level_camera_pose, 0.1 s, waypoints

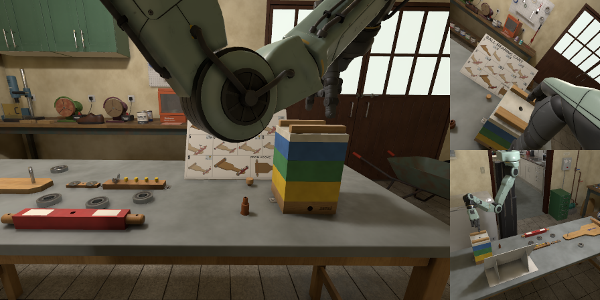R 233 28 516, -4 100 6, 3 -6 100, 79, tips 20 -12 148, 20 120 150, 8 53 90, -13 49 79. Camera 325, 0 26 96, 100 -1 0
R558507379496600506503494600079t500500500i500500500m500500500r500500500

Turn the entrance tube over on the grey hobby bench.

R553507371494599508510492599066t500512501i500493500
